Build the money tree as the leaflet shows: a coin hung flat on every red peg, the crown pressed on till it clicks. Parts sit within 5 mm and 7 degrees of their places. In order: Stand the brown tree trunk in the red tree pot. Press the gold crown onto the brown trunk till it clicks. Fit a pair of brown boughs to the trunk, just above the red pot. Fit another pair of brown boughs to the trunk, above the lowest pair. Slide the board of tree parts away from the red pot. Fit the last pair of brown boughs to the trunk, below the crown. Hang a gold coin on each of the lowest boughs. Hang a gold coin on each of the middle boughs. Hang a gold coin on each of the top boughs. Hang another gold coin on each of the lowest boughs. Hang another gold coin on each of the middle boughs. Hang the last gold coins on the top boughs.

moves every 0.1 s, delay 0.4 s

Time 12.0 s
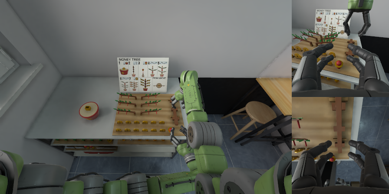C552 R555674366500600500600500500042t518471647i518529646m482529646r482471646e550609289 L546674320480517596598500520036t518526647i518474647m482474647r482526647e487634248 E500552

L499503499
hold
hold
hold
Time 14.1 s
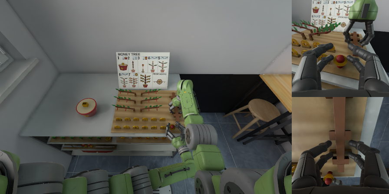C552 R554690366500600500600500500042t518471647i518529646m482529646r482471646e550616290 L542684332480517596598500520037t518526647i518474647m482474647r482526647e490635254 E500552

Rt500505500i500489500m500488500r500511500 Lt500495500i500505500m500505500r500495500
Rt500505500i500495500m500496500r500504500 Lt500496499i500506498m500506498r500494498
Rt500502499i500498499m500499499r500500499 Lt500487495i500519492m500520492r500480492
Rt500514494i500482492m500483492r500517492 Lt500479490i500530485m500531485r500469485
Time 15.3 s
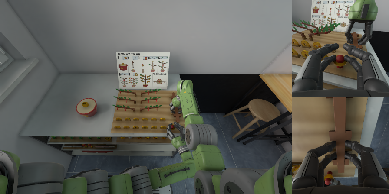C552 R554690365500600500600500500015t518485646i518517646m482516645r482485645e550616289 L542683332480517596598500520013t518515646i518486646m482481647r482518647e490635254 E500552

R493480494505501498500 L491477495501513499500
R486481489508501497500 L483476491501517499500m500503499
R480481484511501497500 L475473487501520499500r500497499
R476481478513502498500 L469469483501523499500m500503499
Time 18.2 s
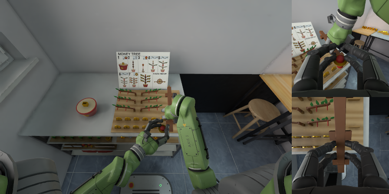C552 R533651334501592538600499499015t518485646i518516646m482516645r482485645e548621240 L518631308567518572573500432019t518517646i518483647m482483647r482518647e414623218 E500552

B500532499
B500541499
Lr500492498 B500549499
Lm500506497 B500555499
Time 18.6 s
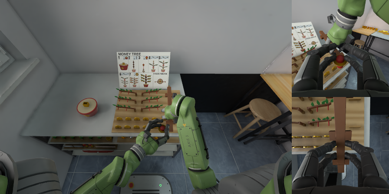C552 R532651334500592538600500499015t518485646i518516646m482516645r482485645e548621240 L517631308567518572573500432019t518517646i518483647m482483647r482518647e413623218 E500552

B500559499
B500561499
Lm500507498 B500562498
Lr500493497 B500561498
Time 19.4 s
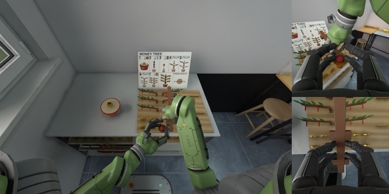C552 R533651334501592538600499499015t518485646i518516646m482516645r482485645e548621240 L518631308567518572573500432019t518517646i518483647m482482646r482517647e414623218 E500552

Ri500457472r500539477 B500532499
B500522499
Lm500508498 B500512500
hold
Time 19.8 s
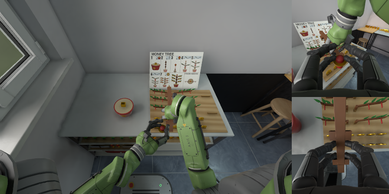C552 R533651334501592538600499499015t518485646i518516646m482516645r482485645e550621240 L519631308567517572573499432019t518517646i518483647m482482646r482517646e415623218 E500552

hold
Lr500492498
hold
Lm500508497
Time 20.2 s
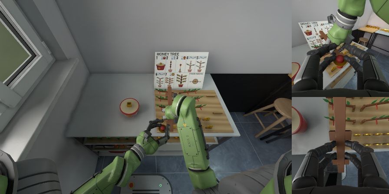C552 R534651334501592538600499499015t518485646i518516646m482516645r482485645e550621240 L519631308567517572573500432019t518517646i518483647m482482647r482517646e415624218 E500552

hold
Lm500509497
hold
hold
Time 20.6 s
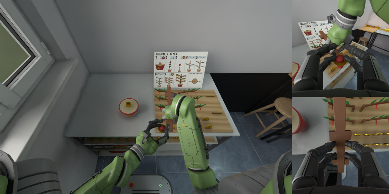C552 R533651334501592538600500499015t518485646i518516646m482516645r482485645e548621240 L518631308567518572573500432019t518517646i518483647m482483647r482517647e413623218 E500552

R498499501501500500500 L494497503499498501500
R494498503503500500500 L486493507498497502500
R490497506506500500500 L477489512496495504500r500491497
R486497508508500501500 L469485516495492505500e515503481
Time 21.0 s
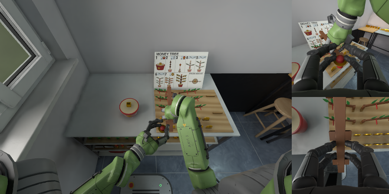C552 R533651334501592538600499499015t518485646i518516646m482516645r482485645e549621240 L518631308567518572573500432019t518517646i518483647m482483647r482518647e414623218 E500552

R481497511510500501500 L461480521494489506500
R476496513512499500500 L455475526495486506500
R472495515515499500500 L453472530496484507500
R468496516518500501500 L453471533497481507500
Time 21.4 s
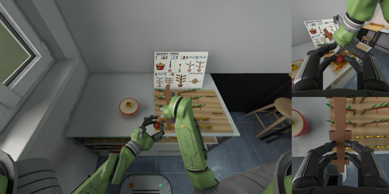C552 R530650336501590544600499499015t518485646i518516646m482516645r482485645e549622240 L511628312562523575577500437019t518517646i518483647m482483647r482518647e416623213 E500552

R463497517520500501500 L455469535499478505500r500491496
R460497518522500500500 L457469537501476504500
R457497519524500500500 L459469537503476503500
R454499518525499500500 L462468536505475502500
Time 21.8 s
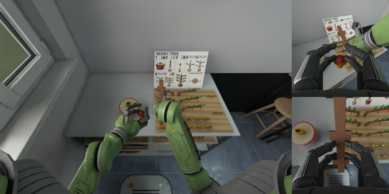C552 R519647343501580560600500499015t518485646i518516646m482516645r482485645e549626241 L491617323543533584588504453019t518517646i518483647m482483647r482517647e428623207 E500552

R453500518526499500500 L465469534507476500500r500491497
R453501519526499500500 L467471532508478499500
R454501519525499500500 L466474530508481498500
R455502519524499500500 L466477528508484497500
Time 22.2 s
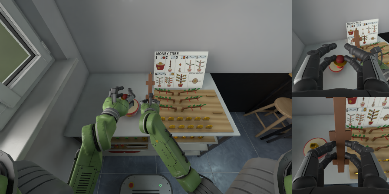C552 R502646351502557582600500498015t518485646i518516646m482516645r482485645e548632243 L473604339513533594598509484019t518517646i518483647m482483647r482517646e439625219 E500552

R460502517521499500500 L469481523507487496500
R468503514517498500500 L473485518506490497500
R478502509512499500500 L481488512504494498500
R487501505508499500500 L488492506503497498500r500491498
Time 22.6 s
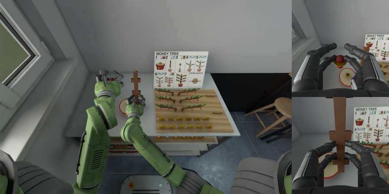C552 R482645360502524597600500498015t518485646i518516646m482516645r482485645e541637249 L458592352485524596599506513019t518517646i518483647m482483647r482517646e446626234 E500552

R494499502 L495495502502498499500
Lr500490498
hold
Lr500490497
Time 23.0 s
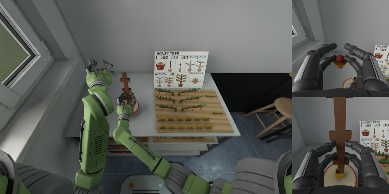C552 R469645365501502600600500499015t518485646i518516646m482516645r482485645e531640255 L447587359475518595597501525019t518517646i518483647m482483647r482517646e450626242 E500552

hold
hold
R501501499 Lr500490496
R501503500
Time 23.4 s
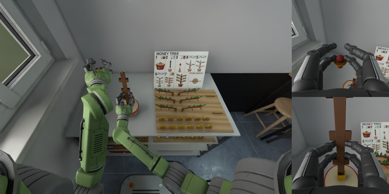C552 R468645366500500600600500500015t518485646i518516646m482516645r482485645e529640257 L446586360474517595596500526019t518517646i518483647m482483647r482517647e450626244 E500552

R501504501
R500504501500501500500
R500503500
R500504500
R501505499
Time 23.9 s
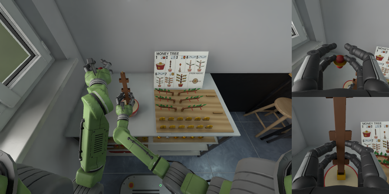C552 R469647366500500600600500500015t518485646i518516646m482516645r482485645e530640257 L446586360474517595596500527019t518517646i518483647m482483647r482517647e450626244 E500552

R501505499
R501504499 Lr500491496
R501504499
R501504499
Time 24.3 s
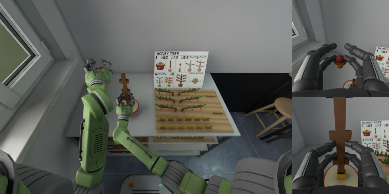C552 R468649367501500600600500499015t518485646i518516646m482516645r482485645e529640257 L446586360474517595596500527019t518517646i518483647m482483647r482517647e450626244 E500552

R501504499 Lm500510497
R500504499
R500505499
R501505499
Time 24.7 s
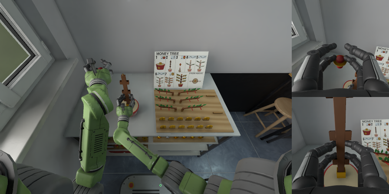C552 R469651367501501600600500499015t518485646i518516646m482516645r482485645e529640257 L446586360474517595596500527019t518517646i518483647m482483647r482517646e450626244 E500552

R501505499
R501504499
R501504499
R501504499
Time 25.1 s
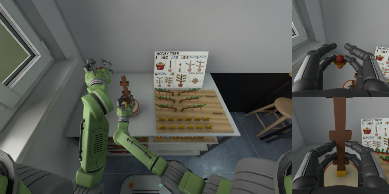C552 R468653367501500600600500499015t518485646i518516646m482516645r482485645e528640258 L446586360474517595596500527019t518517646i518483647m482483647r482517646e450626244 E500552

R500505499
R500504499
hold
Lr500490497
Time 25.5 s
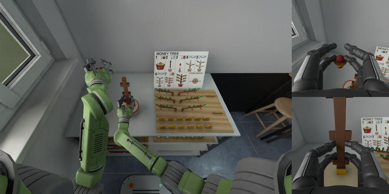C552 R469655367501500600600500499015t518485646i518516646m482516645r482485645e528640258 L446586360474517595596500527019t518517646i518483647m482483647r482517646e450626244 E500552

hold
hold
L506500501
L514501503r500490497
L523502506
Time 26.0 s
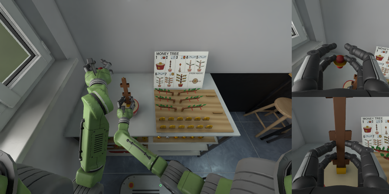C552 R468656367501500600600500499015t518485646i518516646m482516645r482485645e528640258 L446586360474517595596500527019t518517646i518483647m482483647r482517646e449626244 E500552

L529503508
L534504510
L536504511
L530506509
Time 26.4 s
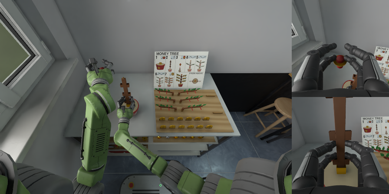C552 R468656367501500600600500499015t518485646i518516646m482516645r482485645e528640258 L449587361474517595596500527019t518517646i518483647m482483647r482517647e450626245 E500552

L522509506
L513512503
L507513501
L503512500
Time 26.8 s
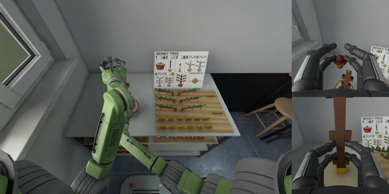C552 R468656367501500600600500499015t518485646i518516646m482516645r482485645e528640258 L462589365473517595596500527019t518517646i518483647m482483647r482517647e453626251 E500552

L501510499
hold
L501502499
L501500499
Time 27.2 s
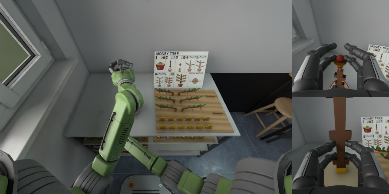C552 R468656367501500600600500499015t518485646i518516646m482516645r482485645e527640258 L468594368474517595596500527019t518517646i518483647m482483647r482517647e455627253 E500552

hold
Lm500510496
hold
L500500499500500499500
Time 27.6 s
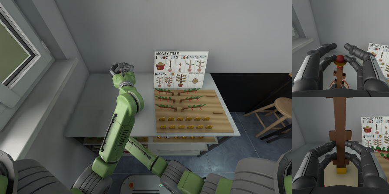C552 R468656367501500600600500499015t518485646i518516646m482516645r482485645e528640258 L469596368474517595596500527019t518517646i518483647m482483647r482517647e454628252 E500552

L499501500r500489497
L499502500
L500504500
L501505499r500489496
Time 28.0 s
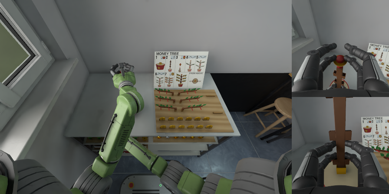C552 R468656367501500600600500499015t518485646i518516646m482516645r482485645e528640258 L469596368474517595596500527019t518517646i518483647m482483646r482517647e454628252 E500552

L501505499m500510497
L500504499
L500504499
L501503499
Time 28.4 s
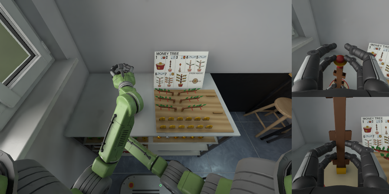C552 R468656367501500600600500499015t518485646i518516646m482516645r482485645e528640258 L468598368474518595596499527019t518517646i518483647m482483646r482517647e454628251 E500552

L501503499
L501504500
hold
L500502500r500489496
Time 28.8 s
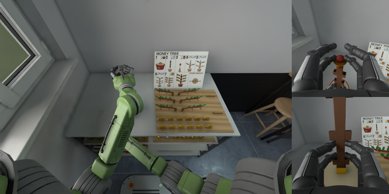C552 R468656367501500600600500499015t518485646i518516646m482516645r482485645e528640258 L468600368474517595596499527019t518517646i518483647m482483647r482517647e453629251 E500552

L500499499
L500497499
Lr500489495
hold
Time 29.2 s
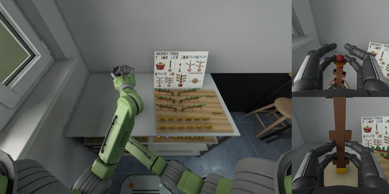C552 R468656367501500600600500499015t518485646i518516646m482516645r482485645e527640258 L469600368474517595596499527019t518517646i518483647m482483647r482517647e453629251 E500552

hold
hold
R500499499
Lr500489496
